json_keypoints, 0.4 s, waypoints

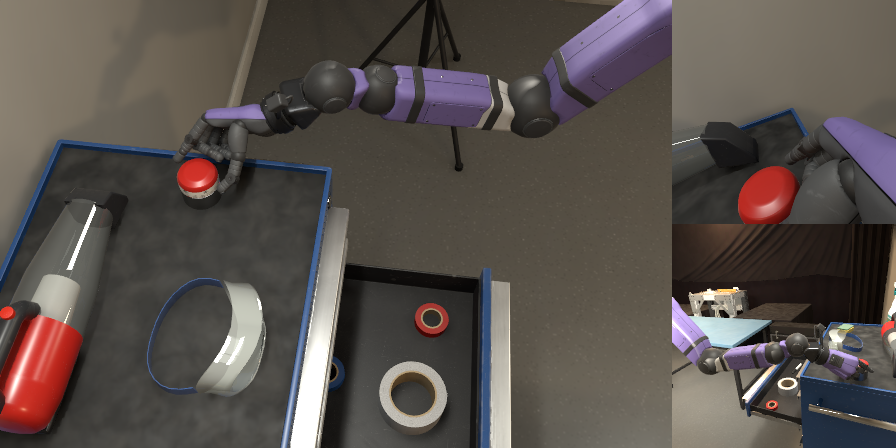R 714 198 1010, 41 72 -57, 87 -49 1, 48, tips 15 2 122, 16 93 121, 6 36 86, -8 31 78, -18 32 69. Camera 434 792 1848, 6 -53 -85, -99 -12 0
{"arm": {"points": [665.4, 111.8, 1078.3, 684.5, 214.5, 1010.1, 743.6, 181.4, 1010.5], "thumb": [15.5, 1.9, 122.2], "index": [15.5, 93.2, 121.5], "middle": [6.3, 36.2, 86.1], "ring": [-8.4, 31.2, 77.7], "little": [-17.7, 31.7, 69.4]}}

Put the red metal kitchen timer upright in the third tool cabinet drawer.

{"arm": {"points": [624.5, 151.3, 1076.1, 691.1, 232.0, 1008.2, 726.8, 174.4, 1008.6], "thumb": [15.8, 1.5, 122.4], "index": [15.6, 93.7, 121.3], "middle": [6.1, 36.1, 86.8], "ring": [-8.5, 30.8, 76.7], "little": [-17.7, 32.8, 71.0]}}
